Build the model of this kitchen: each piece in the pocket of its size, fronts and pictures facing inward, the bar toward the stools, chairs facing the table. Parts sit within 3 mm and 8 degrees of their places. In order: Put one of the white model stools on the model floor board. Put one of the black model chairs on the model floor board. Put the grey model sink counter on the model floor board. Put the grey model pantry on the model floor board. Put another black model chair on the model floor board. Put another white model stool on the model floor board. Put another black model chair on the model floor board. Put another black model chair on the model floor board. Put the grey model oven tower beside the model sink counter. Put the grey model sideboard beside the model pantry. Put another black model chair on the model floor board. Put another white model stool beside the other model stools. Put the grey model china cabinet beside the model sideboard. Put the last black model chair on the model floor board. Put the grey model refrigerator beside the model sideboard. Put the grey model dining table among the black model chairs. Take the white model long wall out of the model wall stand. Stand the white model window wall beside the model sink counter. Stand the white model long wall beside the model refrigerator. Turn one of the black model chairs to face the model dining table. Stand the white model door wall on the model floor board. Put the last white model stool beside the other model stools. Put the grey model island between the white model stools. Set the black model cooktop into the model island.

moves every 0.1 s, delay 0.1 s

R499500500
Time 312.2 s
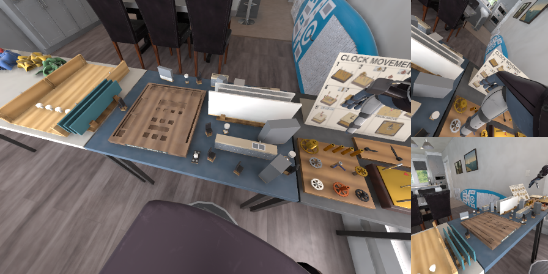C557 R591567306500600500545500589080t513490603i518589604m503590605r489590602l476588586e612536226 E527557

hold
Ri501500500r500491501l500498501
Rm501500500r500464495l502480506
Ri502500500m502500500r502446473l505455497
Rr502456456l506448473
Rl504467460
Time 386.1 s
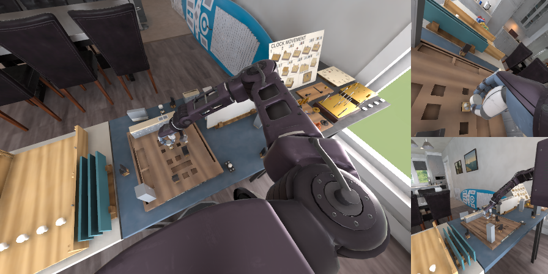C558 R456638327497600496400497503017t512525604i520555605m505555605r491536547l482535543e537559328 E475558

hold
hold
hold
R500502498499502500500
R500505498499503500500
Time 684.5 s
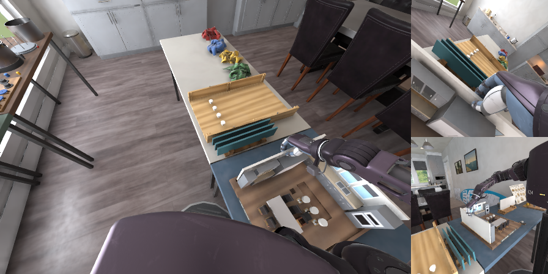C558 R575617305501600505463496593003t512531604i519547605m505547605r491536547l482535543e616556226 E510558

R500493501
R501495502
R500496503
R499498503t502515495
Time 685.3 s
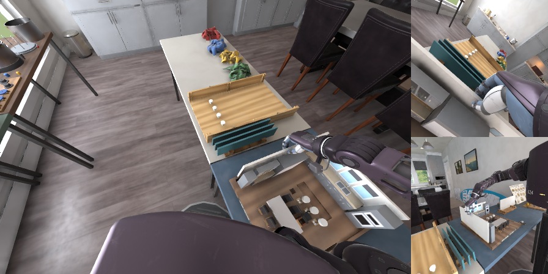C558 R576615306502600506463495593003t512531604i519547605m505547605r491536547l482535543e616555226 E510558

Rt501511496i499494498m500494498
Rt501510497i499495498m499495498
Rt501509497
R498500500
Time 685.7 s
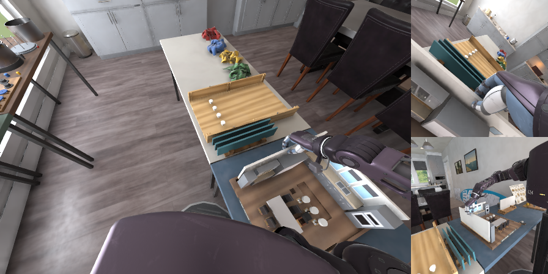C558 R576615306502600506463495593004t512531605i519547605m506547606r491536547l482535543e616555226 E510558

R498502500499500500500t501508498i500496499
R499503500m500496498
R499503500t501508497
R499502500t501507497i499497498
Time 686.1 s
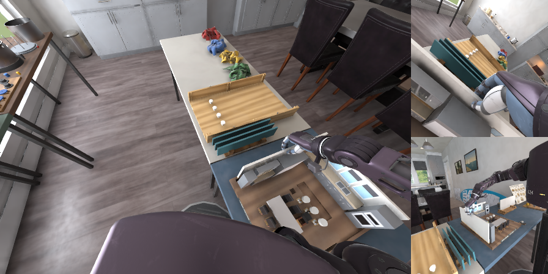C558 R576616306502600505463496593004t512530605i520547605m505547606r491536547l482535543e616556227 E510558

R499502499t500505498i499498499m500497499r500500501l500500501
R500502498500499500500r500500502
R500501497t501510497i499497499m499495498l501499502
R500500497500499500500t502515495i499493498m499492496
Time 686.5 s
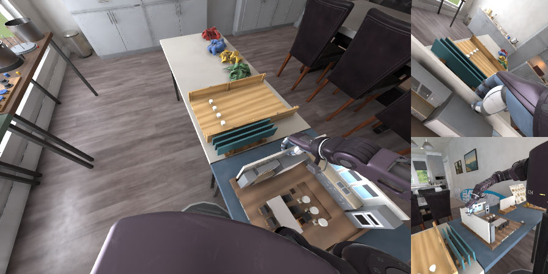C558 R576617305502600505462496593005t512530604i519548605m506547606r491536548l481535544e616556226 E510558

Rt502517494i499493497l501500500
Rt501515494i499492497r500500499l500501499
R498500502500501500500t501514495i499493497
R496500503500502500500t501512496i499494498r500501498
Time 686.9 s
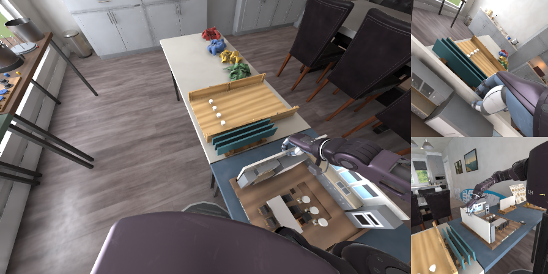C558 R576617305502600505462496592003t513531604i519547605m506547606r491536548l482535544e616555226 E510558

R495500502500502500500m499493497l500500499
R494500498t501511496i499495498m499494497
R493500495500499500500t501510497
R493500495t501509497i499496498m500495497
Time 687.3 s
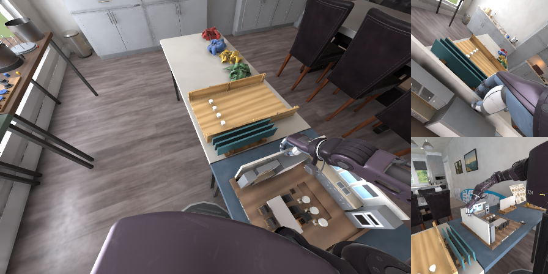C558 R574618305502600505464496593004t512531604i520547605m505547606r491536547l482535543e616556227 E510558

R493500496
R495500498i499496499
Rt501512496i499495498m500494497
Rt501514495i499494498m499493497
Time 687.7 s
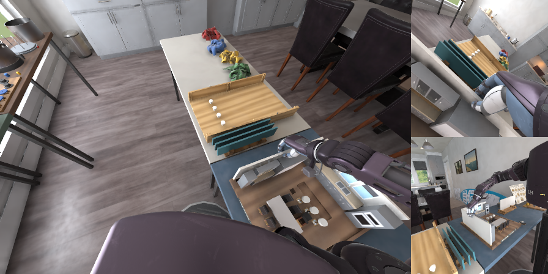C558 R572618304502600505463496593004t512531604i519548605m506547605r491536547l482535543e616556227 E510558

hold
Rt501513496
R503500501499500501500t501512496
R507500503499500502500
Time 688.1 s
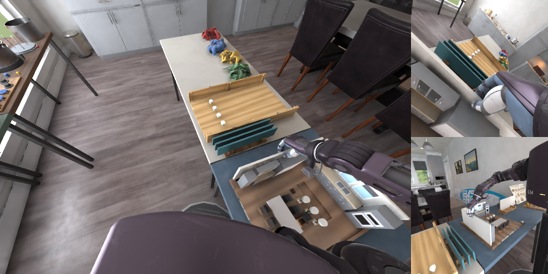C558 R572618304501600505463496593003t512531604i519548605m505547606r491536547l482535543e616556227 E510558

R506498503t501510496i499495498m500494497
R503495502500500499500t500509497
R501493501501500498500m500495497
R499492500501500498500t500510497
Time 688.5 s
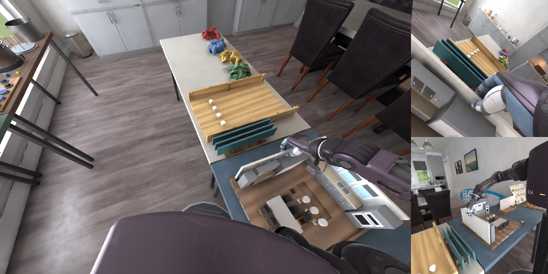C558 R575617305501600504463496593004t512531604i519547605m505547606r491536547l482535543e616556226 E510558

R500494501t501512496m500494497
R501495502t501513495i500495498
R500497502i500494498
R499498502
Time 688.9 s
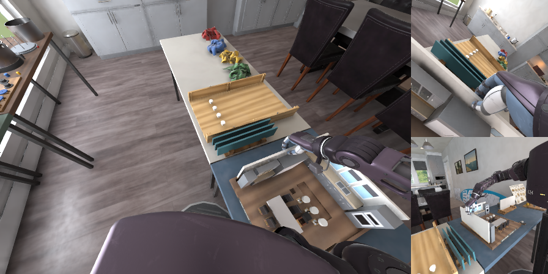C558 R576615305502600505463496593003t512531604i519547605m506547605r491536547l482535543e616555226 E510558

R499498502m499493497
R499499502
hold
hold
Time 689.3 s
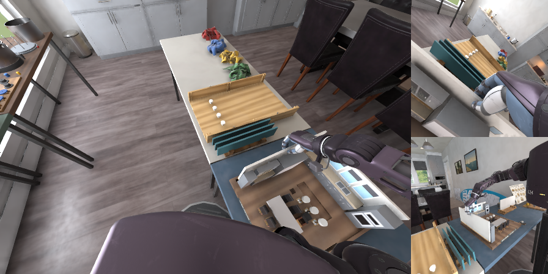C558 R576615306502600505463496593003t512531604i520547605m506547606r491536547l482535543e616556226 E510558

hold
R499500500
R499501500t501512496
R499502500
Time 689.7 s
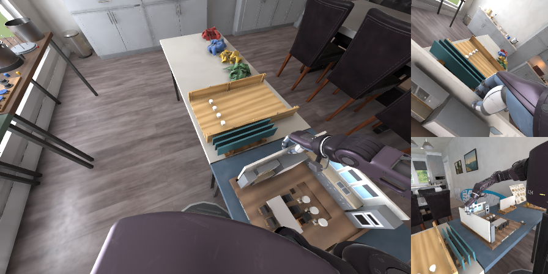C558 R576615306502600505463496593003t512531604i520547605m506547606r491536547l482535543e616556227 E510558

R499503499500501499500t501511496
R499503499i499495498m499494497
R498503499500500500500t501511497
R499502498
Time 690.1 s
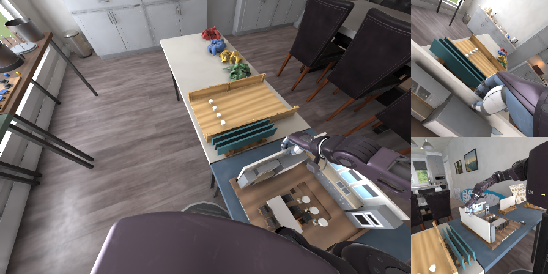C558 R576616306503600505463496593004t512531604i520547605m506547606r491536547l482535543e616556227 E510558

R500500497500499500500
R500500497500498500500
R500500497t501509497i499496499
R499500500500500500500t501507498i499497499m500496498
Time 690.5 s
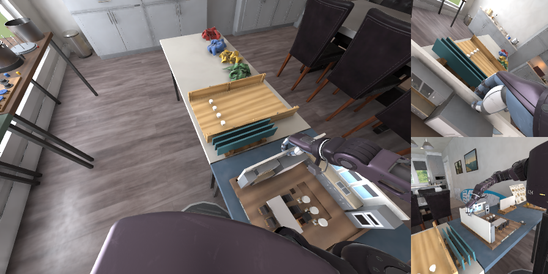C558 R576617305502600505461496592004t512531605i520547605m505547606r491536547l482535543e616556226 E510558

R498499502500502500500t501506498i499498499r500500501
R496499504500503500500t501505498m500497498r500499501l501500501
R494499502t501504499i500499500m500497499r500499502l501499502
R494500498t501507498r500499502
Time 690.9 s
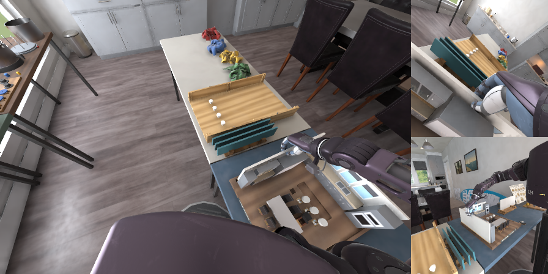C558 R575617306502600505464496593005t512530605i519547605m506547606r491536548l482535543e616556227 E510558

R494501495500499500500t501511497i499496499m499494498
R493501494t501512496i499495498m499493497r500500499l500501500
R492500496t501509497i499496498m499494497l500501499
R494499498t501506498i500497499m500495498
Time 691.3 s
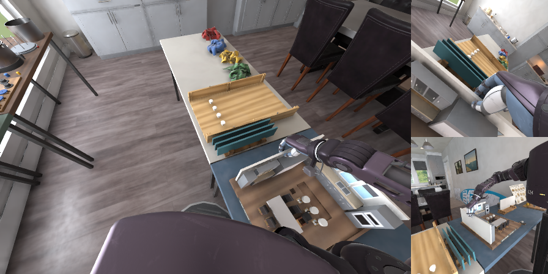C558 R573618304502600505463496593004t512531605i519547605m505547606r492535549l482534544e616556227 E510558

R495500499500499500500t502505498i500499499m500496498
Rt503506498r500500501l500500501
R497500499500500500500t503508498i499498499
Rt504511497i499496499m499495498
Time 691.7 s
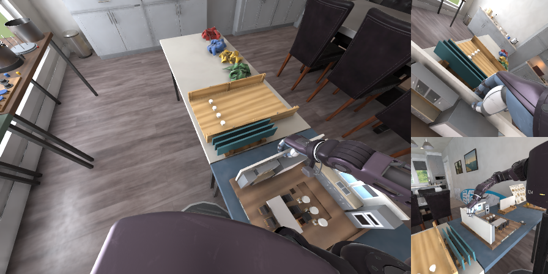C558 R572618304502600505463496593004t511530604i520547604m506547606r492535549l482535544e616557227 E510558

R498500499t504517494i499493498m499492496r500500499l500500499
Rt504518493m499491495
R500502500499500501500t504516494r500501498
R503503501499500502500t504514495i499494498m500492496
R503503502499500503500t504512496i499495498m500493497
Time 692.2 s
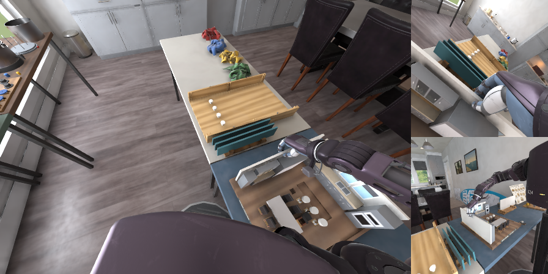C558 R573618304502600505463496593003t512531604i520547605m505547605r492536548l481535544e616557227 E510558

R503503501499500502500t503511496
R502501501499500502500t502510497i499496498m499494497
R502501501t502509498i499496499m499495498l500500499
R502501501500500501500t502508498i499496499
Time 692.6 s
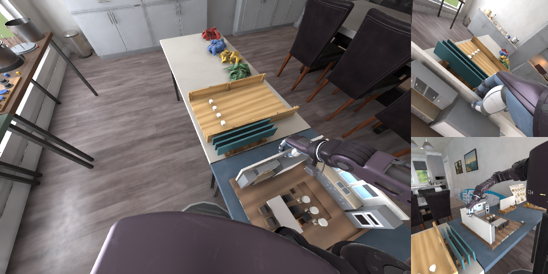C558 R574619304498600503463496593003t513531604i520547605m506547606r492536547l481535543e616556227 E510558

hold
Rt501506498i499497499l501500500
Rt500504499m499496498r500499501l501500501
R500501500500500499500t499503499i500499499r500499502l501499502
R498499499501500497500t499502499m500497498r500499503l501499503
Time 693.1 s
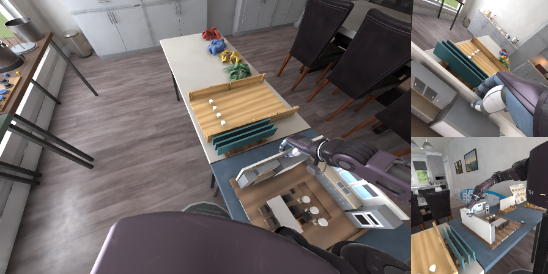C558 R575619305497600503463496593004t514531605i519548605m506548606r492536547l482535543e616556226 E510558

R495498499501500496500r500499503l500499503
R493497498501500497500t500505499m500496498r500499503
R493497498501500498500t501510497i499497499m499495498r500500501
R496499499500500500500t502515495i499495499m499493497r500501499l500501499
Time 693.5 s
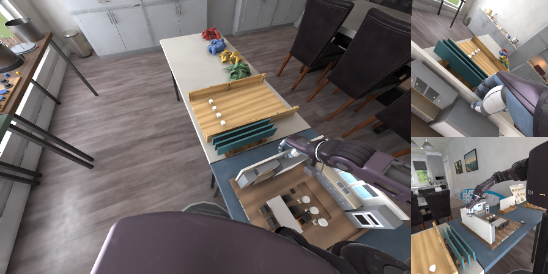C558 R573618304501600505463496593005t512530605i520548605m506547606r492535551l482533546e616556226 E510558

R499502500499500502500t503515494i499494498m499492496r500500498l501501498
R501503501t503514495i499495498r500500498
R502502501499500502500t503512496m499493497r500500498l500501498
R502501501499500502500t502511497i499496499r500501498
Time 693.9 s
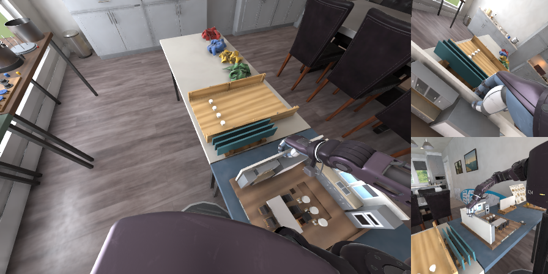C558 R573619304500600504463496593003t512531604i519547605m505547605r492535550l482534545e616557227 E510558

R503501502499500502500t502512496
Rr500501499l500500499
Rt501510497m500493497
Rt501508497i500496498m500494497
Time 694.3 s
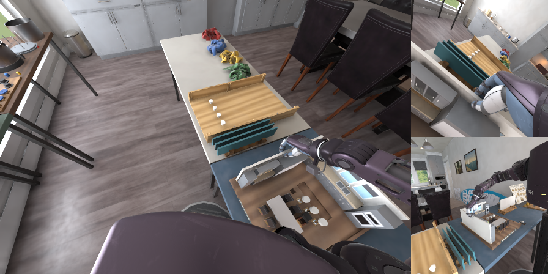C558 R574619305497600503463496593004t513531604i519548605m505547606r492536548l482535543e616556227 E510558

Rt500506498i500497499m500495498
Rt500504498i500498499m500496498l500500501
Rt500502500i500499500m500499500l500500501
Rt500499500i499501500m500501500l500500499
Rt500497500i500503500m500503500l500500499
Rt500495500i500505500m500505499
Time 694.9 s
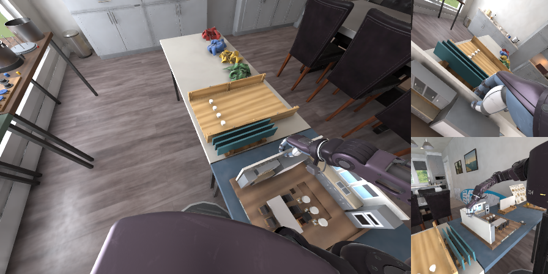C558 R574619305497600503463496593006t513531604i519549605m505549606r492536547l481535543e616556227 E510558

Rt499490500i500509500m500509499r500499503l501499503
Rt499489500i500506500m500507499
Rt499489501m500504500l501498505
Rt500491501r500498503l500499503
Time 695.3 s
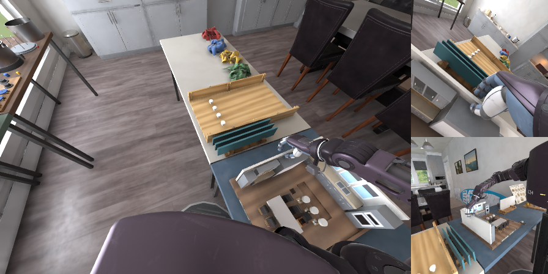C558 R575619305497600503463496593020t513524604i520557605m505557605r492535550l482534545e616556227 E510558

Rr500498503
R499500500m500499500r500499503l500500501
R499498500l500500501
R499496499r500500502l500500501
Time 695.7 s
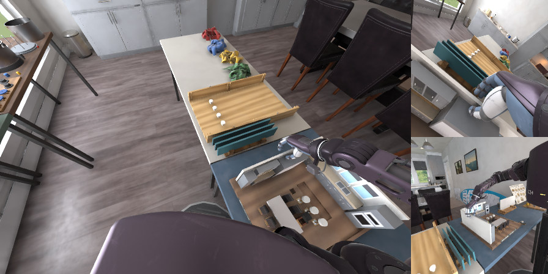C558 R575619305497600503463496593026t513519604i520557605m505557605r492533553l482533548e616556227 E510558

Rt500502500l500500501
R499498500t500504500l500500501
Rt500505500
Rl501500501
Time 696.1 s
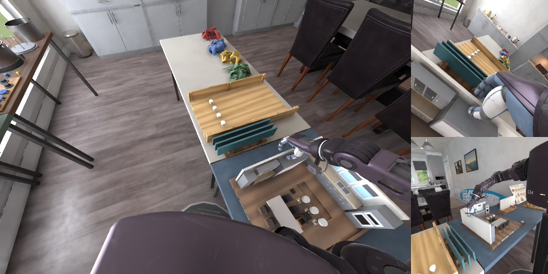C558 R575618304497600503463496593025t513519605i520557605m505556605r492533555l482533549e616556226 E510558

R499499500t500495500i500507500m500507500
R499492500t500493500m500508500
R499485500
R498481500
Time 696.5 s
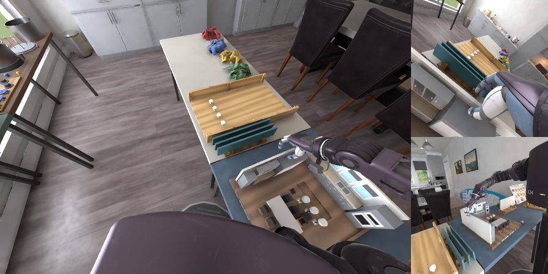C558 R575615304497600503463496593034t513516605i520563605m505563605r492533555l482533550e616555226 E510558

R498482500
R499488500
hold
hold
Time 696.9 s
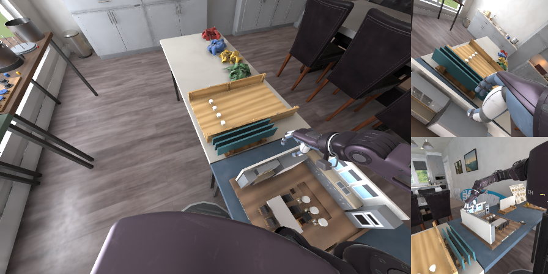C558 R575609304497600503463496593037t513514605i520564605m505564605r492533555l483533550e616553225 E510558

hold
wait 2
R499497500e500496500
R499491500e500490500
R499483501e500483500
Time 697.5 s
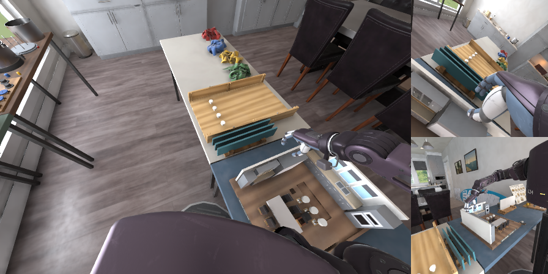C558 R575609304497600503463496593037t513514605i520564605m505564605r492533555l483533550e616554225 E510558

R498477501e500478499
R498473500e500475499
R499471500e500475498
R499474500e500476498
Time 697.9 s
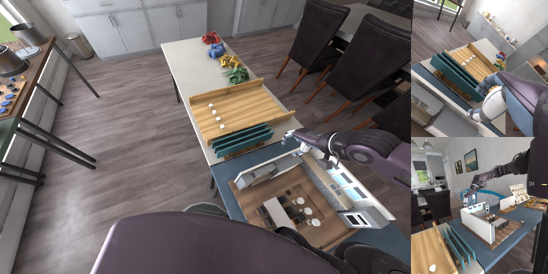C558 R574608304497600503463496593037t513514605i520564605m505564605r492533555l483533550e616555225 E510558

R499477500e500477499
R499479500e500477499
R499478500e500477499
R499477500e500477499
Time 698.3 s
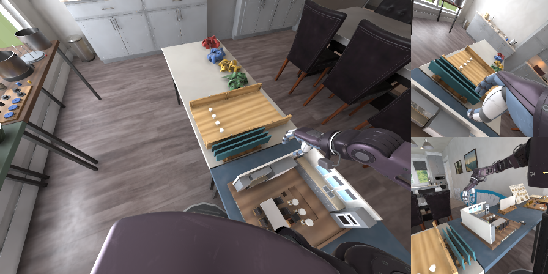C558 R574608304497600503463496593037t513514605i520564605m505564605r492533555l483533550e616554224 E510558

R499478500e500478499
R499479500e500478499
R499478501e500478499
R498479500e500478499
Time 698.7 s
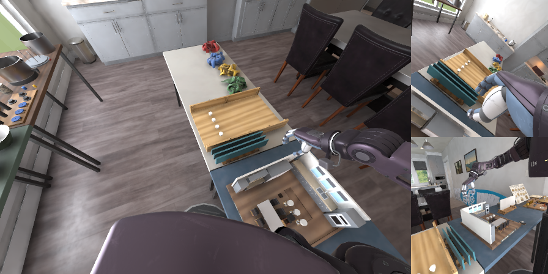C558 R575608304497600503463496593037t513514605i520564605m505564605r492533555l483533550e616554224 E510558

R498482500e500478500
R499488500e500482500
hold
hold
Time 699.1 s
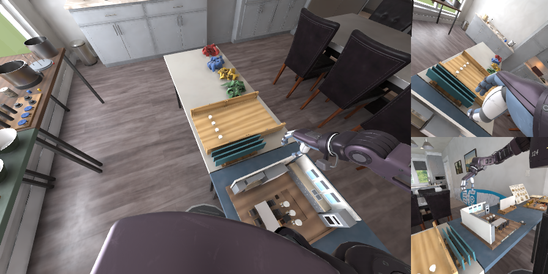C558 R575610304497600503463496593037t513514605i520564605m505564605r492533555l483533550e616554225 E510558

hold
hold
R498498500
B499500501
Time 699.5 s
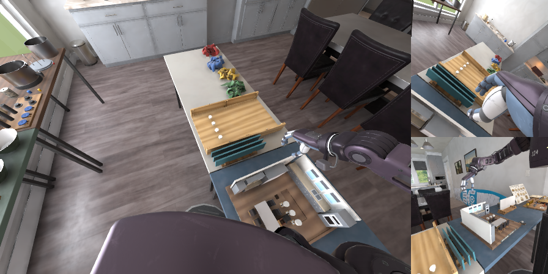C558 R575610304497600503463496593037t513514605i520564605m505564605r492533555l483533550e616553225 E510558

B493504510
B480510527
B467516544
R494497496 B458520556
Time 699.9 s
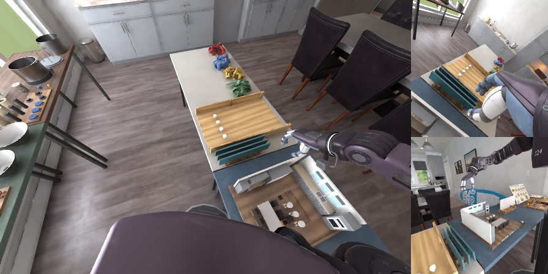C558 R574610304497600502463497593037t513514605i520564605m505564605r492533555l483533550e616553222 E510558

B455522560
B456521557
B463518549
B475512534
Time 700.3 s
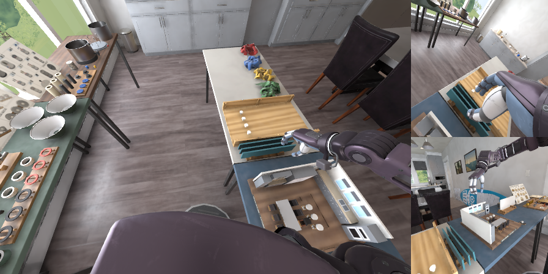C558 R575609305497600503463496593037t513514605i520564605m505564605r492533555l483533550e619553225 E510558

B489505516
hold
hold
hold
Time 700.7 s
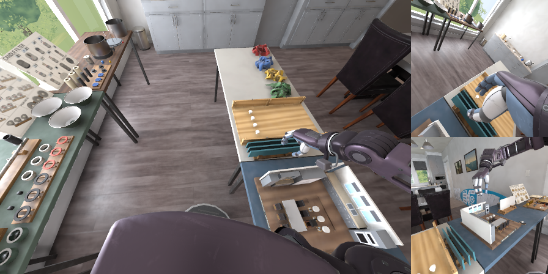C558 R575610305497600503463496593037t513514605i520564605m505564605r492533555l483533550e616554225 E510558

hold
hold
hold
hold
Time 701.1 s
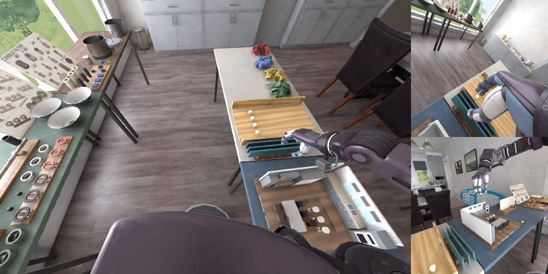C558 R574609305497600503463496593037t513514605i520564605m505564605r492533555l483533550e617553225 E510558

hold
hold
R500502499498503501500
R502507498495508504500
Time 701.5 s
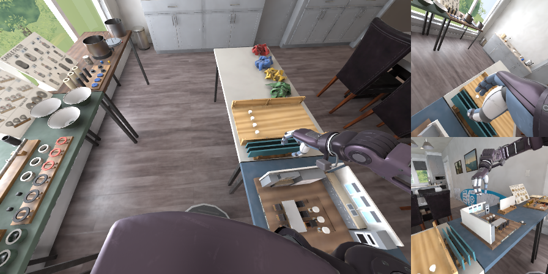C558 R574610304497600503463496593037t513514605i520564605m505564605r492533555l483533550e616553225 E510558

R506513496490513506500
R510519494486519509500
R512524492483526511500
R515528490480532512500
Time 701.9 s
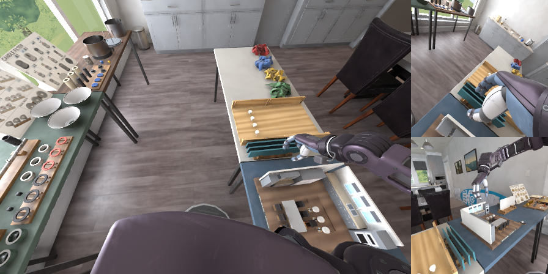C558 R578616302485598489485509598037t513514605i520564605m505564605r492533555l483533550e616554225 E510558

R517532487477537512500
R519535484475542511500
R521537480473547509500
R523538476472550507500
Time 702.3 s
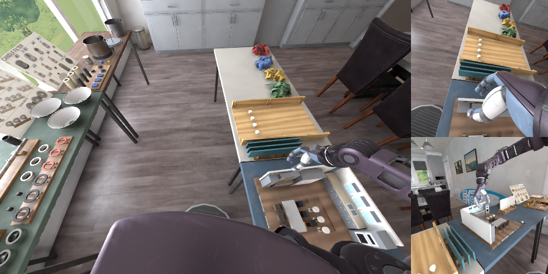C558 R585630295456586473535544583037t513514605i520564605m505564605r492533555l483533550e616557227 E510558

R525539473471553504500
R525538470472555500500
R526536466472555496500e499507506
R526533463472554492500
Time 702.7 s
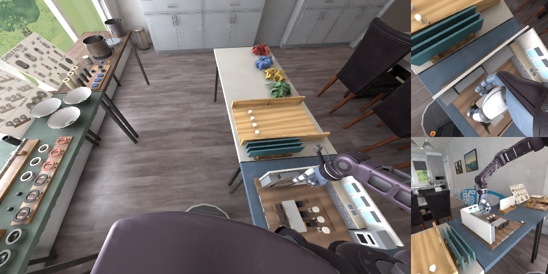C558 R595646283434573485572568512037t513514605i520564605m505564605r492533555l483533550e615562229 E510558

R526529461473551489500
R525526458474549486500
R523521459476544484500
R520517460477540483500
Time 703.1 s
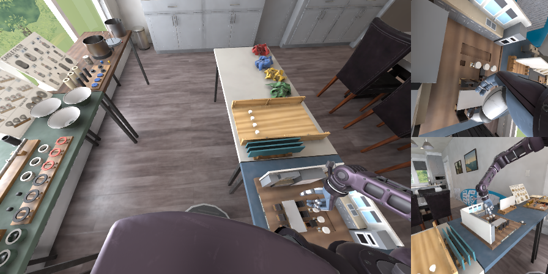C558 R606658267442581502561545435037t513514605i520564605m505564605r492533555l483533550e615565231 E510558

R517512464479534483500
R514508469482528484500
R511505474486523486500
R508503479489517489500
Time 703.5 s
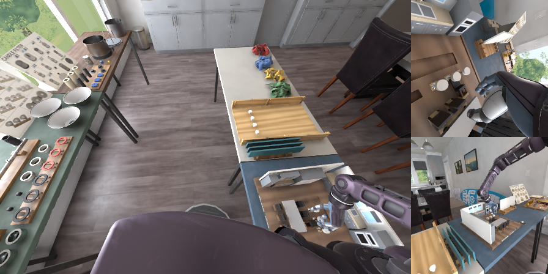C558 R614664252464593500528511405037t513514605i520564605m505564605r492533555l483533550e614569232 E510558

R505501485492511492500
R503500493496506496500
hold
hold
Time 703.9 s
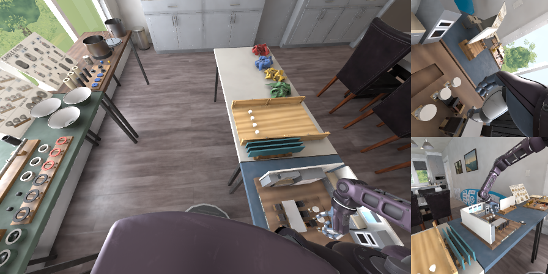C558 R617664247473596496514500401037t513514605i520564605m505564605r492533555l483533550e614570232 E510558

R498511501499500499500
R498521501
R499517500
hold
